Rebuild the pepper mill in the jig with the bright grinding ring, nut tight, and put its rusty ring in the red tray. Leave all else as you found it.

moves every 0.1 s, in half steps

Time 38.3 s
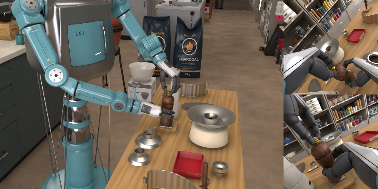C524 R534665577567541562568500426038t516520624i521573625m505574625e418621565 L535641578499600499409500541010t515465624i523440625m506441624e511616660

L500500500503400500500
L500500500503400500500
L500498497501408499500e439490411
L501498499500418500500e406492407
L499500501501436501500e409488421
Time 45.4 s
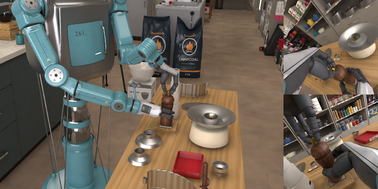C524 R534665577567541562568499427038t515520624i522573625m505574625e418621565 L534640577499600500412499453011t515466624i524442625m506439625e487615630

L501500501500512500500t500501500i500498500e514504514
L503500500500524500500t501501500i500498500m500498500e532508528
L503500500500554500500t500501499i500497500m500497500e556516557
L501500501500584500500t500503499i500493500m500494500e563522582
L499502501501600501500t500503499m500496500
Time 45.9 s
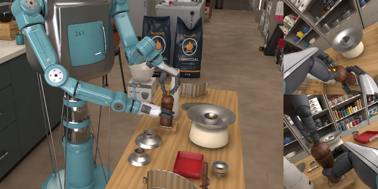C524 R534665577567541562568500427038t516520624i521573625m505574625e418621565 L535640577500600500401500489019t515471624i524438625m506436625e497618642

L499502501501604501500m501498500e557510591
L497502500500604500500t500502500m501499500
L497500500499604501500t500501500e560486582
L497498500500604503500t500500501
L499498501500604503500
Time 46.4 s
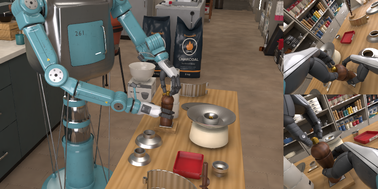C524 R534665577567541562568499426038t515520624i521573625m505574625e418621565 L535641578500600502433499574026t515474624i524433625m507433625e512617663

L500500500499604501500
L500500500499602501500
Rt502520495m499493498 L500498500499602501500
L500498500499602501500
L500498500499604504500
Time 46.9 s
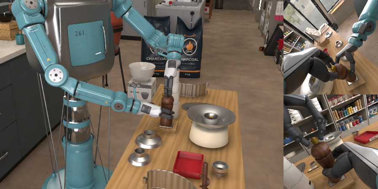C524 R534665577567541562568499426038t515520624i521573625m504574625e418621565 L535641578502600501521498598025t515473625i524433625m507433625e525606668

L500498500500604503500
L499498499499602501500
L497498497499602501500
L499498499500602500500
L500498500500594500500
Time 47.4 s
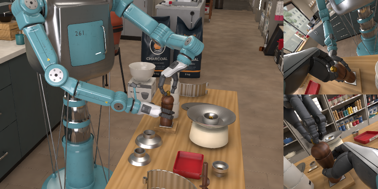C524 R534665577567541562568499426038t515520624i521573625m504574625e418621565 L535640578500600500592500540025t515473625i524433625m507433625e528593647

L500498500500558500500
L500500500501522499500
L501502501
hold
Lt500496499i500502500m500502500
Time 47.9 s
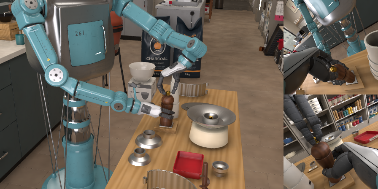C524 R534665577567541562568499427038t516520624i521573625m504574625e418621565 L535640578500600500599500514025t515473625i524433625m507433625e526588638

L500500500500498500500t500494499i500504500m500504500
Li500504500
L501500499500498500500t500496500i500505500m500504500
L501500499500496500500t500497500i500505500m500504500
L500500500500494500500m500504500
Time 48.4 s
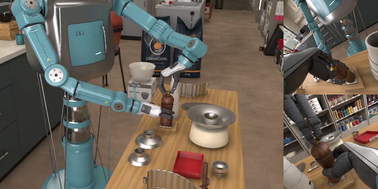C524 R534665577567541562568499427038t516520624i521573625m504574625e418621565 L535640577500600500599500517014t515467624i524439626m507438625e526588639

L500500500500492500500i499501500m500501500
L500500500500488500500t500493498i499503499m500502499
L500500500500478500500t501488496i499505498m499504498
L500500500500446500500t501487495i499506497m499505497
R500500500 L500500500500416500500t502486496i499508498m499507498
